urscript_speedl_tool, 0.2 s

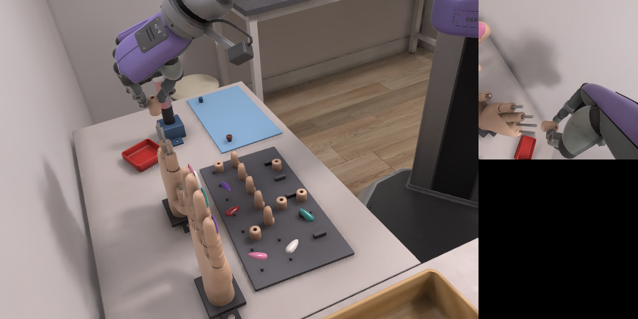R -160 290 536, -19 87 46, -92 0 -39, 0, tips 16 33 122, 16 60 122, 7 33 70, -8 28 64, -17 31 56. Base. Camera 1312, -7 61 79, 99 11 0

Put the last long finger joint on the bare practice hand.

speedl(in_tool([0.011, 0.003, 0.023, 0.00, 0.00, 0.00]), a=5)
rq_move(254)
set_thumb([0.000, 0.000, 0.000])
set_index([0.000, 0.000, 0.000])
set_middle([0.000, 0.000, 0.000])
set_ring([0.000, 0.000, 0.000])
set_little([0.000, 0.000, 0.000])
set_base([0.000, 0.000, 0.00])
